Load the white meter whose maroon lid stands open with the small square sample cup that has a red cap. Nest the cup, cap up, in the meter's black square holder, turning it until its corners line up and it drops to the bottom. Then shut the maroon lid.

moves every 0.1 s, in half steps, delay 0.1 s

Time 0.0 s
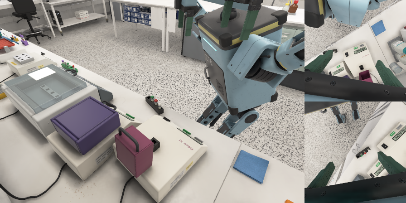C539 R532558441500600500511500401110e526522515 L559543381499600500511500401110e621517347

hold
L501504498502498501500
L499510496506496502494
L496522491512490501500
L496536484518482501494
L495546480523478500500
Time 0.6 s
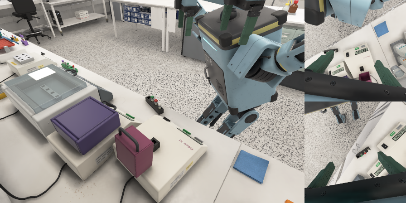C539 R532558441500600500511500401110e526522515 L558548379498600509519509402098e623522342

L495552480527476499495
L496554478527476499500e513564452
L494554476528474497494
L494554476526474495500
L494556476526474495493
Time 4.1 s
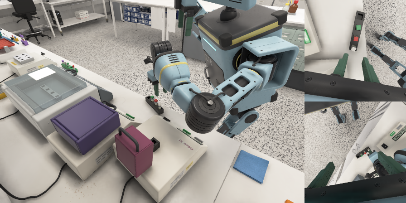C539 R532558441500600500511500401110e526522515 L506624419500600503585498553036e534586347

L474532534
L484524522
L494514509500500500500
hold
L500498500
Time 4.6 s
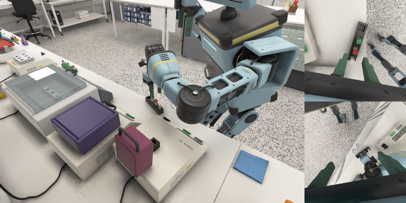C539 R532558441500600500511500401110e526522515 L502630424500600500583500556036e530588353

hold
L500500500
L500508500
L499518502502502501497
L499532502502504501500
L498542501500504500496
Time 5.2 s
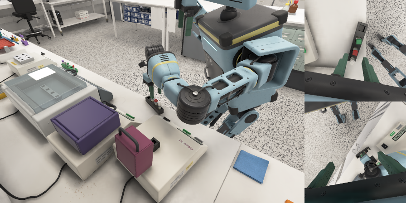C539 R532558441500600500511500401110e526522515 L502632425500600500583500555033e530590353

L499538502
L500530500499500502496
L500522500
L500516500500500500500
L500510500
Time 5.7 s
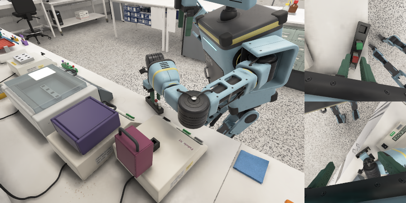C539 R532558441500600500511500401110e526522515 L502641425500600500584500554025e531594353

hold
hold
L500500500500500500496
hold
hold
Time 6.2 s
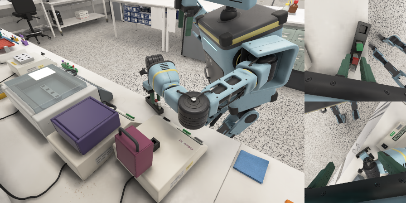C539 R532558441500600500511500401110e526522515 L501642425500600500584500554021e531594353

L500500500500500500496
hold
L500500500500500500496
hold
L500500500500500500496
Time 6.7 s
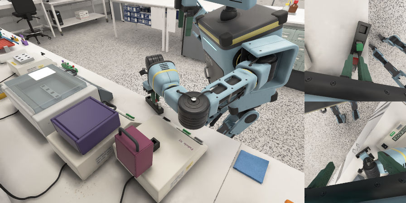C539 R532558441500600500511500401110e526522515 L502642425500600500584500554013e531594353

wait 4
L500486500
L500468500
L500444500
L500424500e492454500
L500406494500496500500e495426495
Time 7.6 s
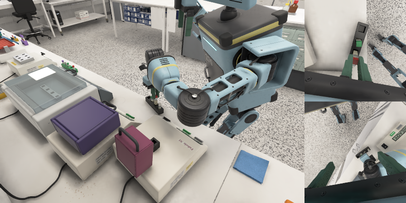C539 R532558441500600500511500401110e526522515 L501630425500600500584500554013e530588353

L500396485500494500500e505408489
L498396468500494500500e518412478
L499408450501494498500e532424465
L499430427501492498500e544446452
L496452410500494500500e553468444
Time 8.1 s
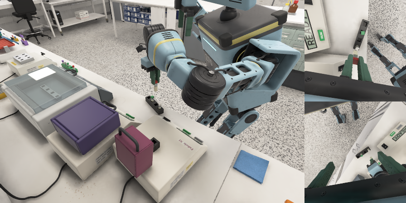C539 R532558441500600500511500401110e526522515 L501605413500600500580500559013e536566346

L497476398500494500500
L496490393500494500500
L496500391500494500500
L495502391500494500500
L495500391500492500500
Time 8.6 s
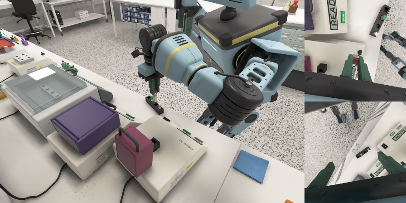C539 R532559441501600500511500401110e526522515 L500602384500600501577500564013e552568330

L496500391500492500500
L496502391498494499500e552504469
L496506393498494499500
L496510399500494500500
L498516410500494500500
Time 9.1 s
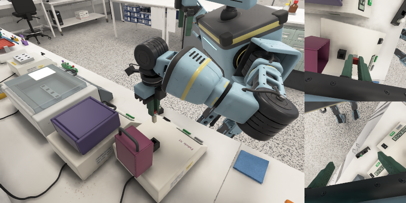C539 R532558441500600500511500401110e526522515 L498603355500600501573499569013e565571322

L497514435
L497512464
L498508485
L499504496
hold
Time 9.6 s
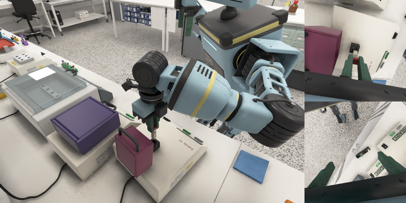C539 R532558441500600500511500401110e526522515 L498606345500600500572500570013e569573320

hold
L500508500
L498518499498502499500
L498522499498504499500
L498520499498504499500
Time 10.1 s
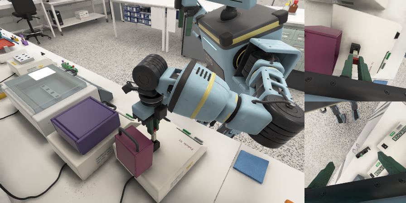C539 R532558441500600500511500401110e526522515 L498609345500600500573500569013e569574320

L500512500
L500504500
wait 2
L500502500
L500504500
L500510500
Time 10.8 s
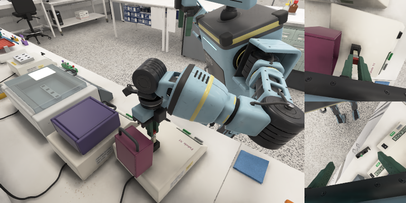C539 R532558441500600500511500401110e526522515 L497611345500600499573500568013e569574320

L500518500
L500524500
L500526500502500501500
L500524500
L500520500
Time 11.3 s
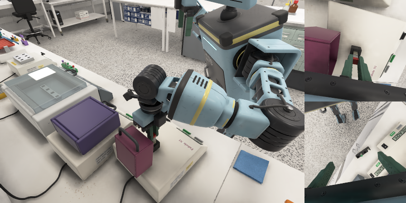C539 R532558441500600500511500401110e526522515 L498617345500600500573500568013e570576319

L500516500
L500510500
hold
hold
L500502500500500500513
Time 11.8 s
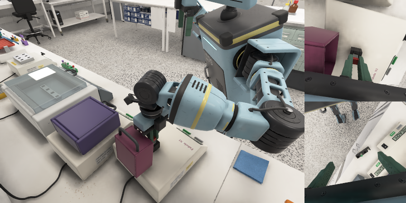C539 R532558441500600500511500401110e526522515 L498619345500600500573500568013e570577319

hold
hold
hold
L499494502
L500484500
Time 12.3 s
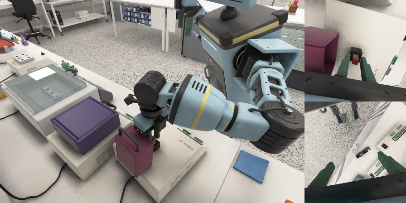C539 R532558441500600500511500401110e526522515 L498619345500600500573500568026e570577319

L498464499498500501500
L498442499494500507500
L495424496488500513500
L491414489483502518500e504466501
L479412480480502521503
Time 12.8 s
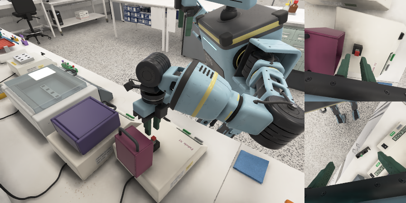C539 R532558441500600500511500401110e526522515 L496602344491599491573512567026e570571320

L464416465479500523500
L452434456480500521500
L447462450482500520500
L452482454486500515503
L465494468489500509500
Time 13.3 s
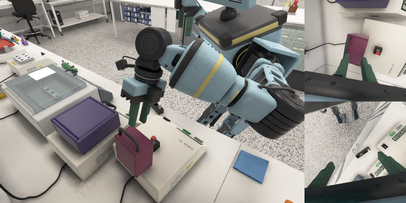C539 R532559441500600500511500401110e526522515 L484587332473593475569537563032e566567322

L481500485494500507500
hold
L501500498
hold
hold
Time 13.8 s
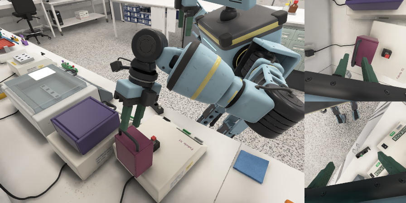C539 R532558441500600500511500401110e526522515 L482587330470591473568541562032e566567322

L497508497500500500497
L495518495500498500496
L492528492500498500495
L489532489
L491530489
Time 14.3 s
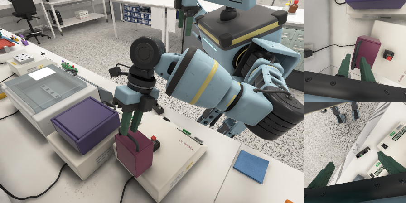C539 R532558441500600500511500401110e526522515 L480592329470591472567541562025e566569322

L493522494
hold
L498502499
L500500500500500500496
hold
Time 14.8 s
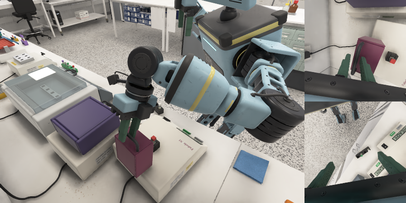C539 R532558441500600500511500401110e526522515 L479595328470591472567541562024e566570322

L500500500500500500496
L500500500500500500496
hold
L500500500500500500496
hold
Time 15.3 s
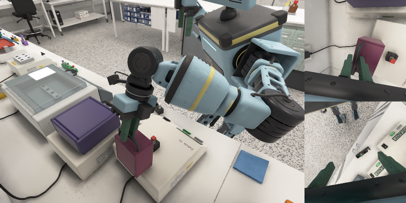C539 R532558441500600500511500401110e526522515 L479595328470591472567540562013e566570322

L500500500500500500497
hold
L498500499500500500497
hold
hold
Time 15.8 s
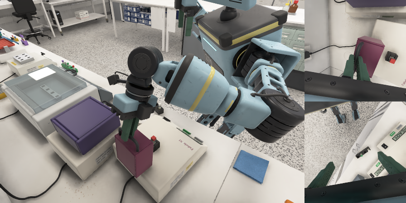C539 R532558441500600500511500401110e526522515 L479595328471592472567540562009e566570322

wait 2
L505496505499500502500
L511494513499500504500
L526492526497500503500
L539492538497500503500
L551500549497500503500
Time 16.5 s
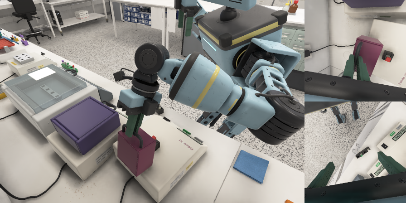C539 R532558441501600500511500401110e526522515 L485594333468590470566544561009e570570320

L558508555495500505500
L559518556495500505500e532502488
L558528553495500503500
L555538550495500503500
L553548548495500503500
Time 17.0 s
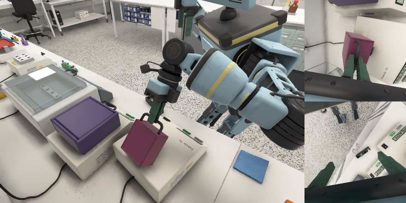C539 R532558441501600500511500401110e526523515 L500599348463586466563551559009e577572317

L547556540495500503500
L541560534495500503500
L532556525496500501500
L524548517496500501500
L518540511
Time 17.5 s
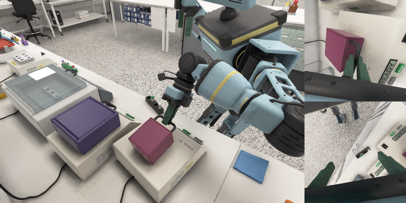C539 R532559441501600500511500401110e526523515 L510613357458583463560556557009e580576316

L513534506
L510526503499500498500
L506520500
L504512499
L503508497499500498500
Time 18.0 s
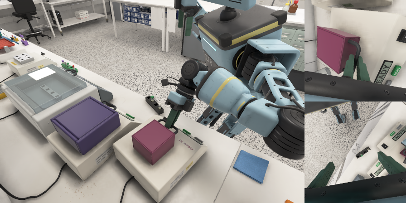C539 R532558441500600500511500401110e526522515 L512619359458582462560557557009e580578316

hold
hold
L503508497499500496519
hold
L501504498
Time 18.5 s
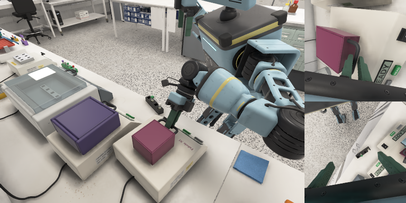C539 R532559441501600500511500401110e526523515 L512620358459583462561556556028e580578316

L500500500500500500500
L501492504
L504482507
L511460513500500500508
L515434521e486470505
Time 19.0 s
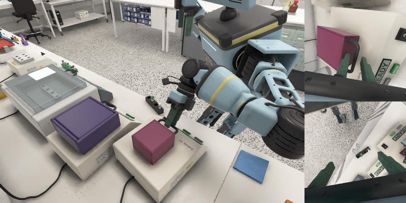C539 R532558441500600500511500401110e526523515 L513615360459583462560556556035e579577316

L515416521500500500518e486462505
L513410514e485462508
L508424508501500498511
L505448504
L502472501
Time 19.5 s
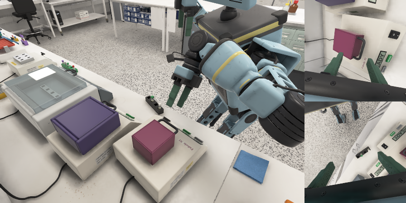C539 R532559441500600500511500401110e526522515 L517595363459583462561556556061e575568318

L500488500
hold
hold
hold
hold
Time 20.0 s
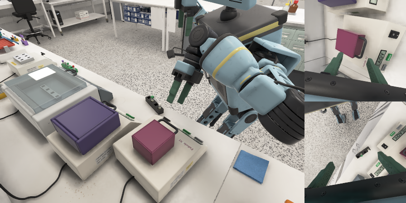C539 R532558441500600500511500401110e526522515 L517593363459583462561556556061e575568318

hold
hold
hold
hold
hold
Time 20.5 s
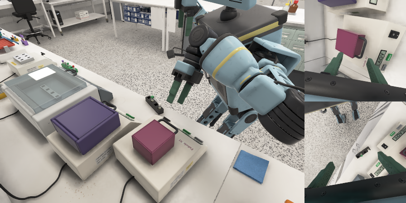C539 R532558441500600500511500401110e526522515 L517593363459583462561556556061e575568318

done
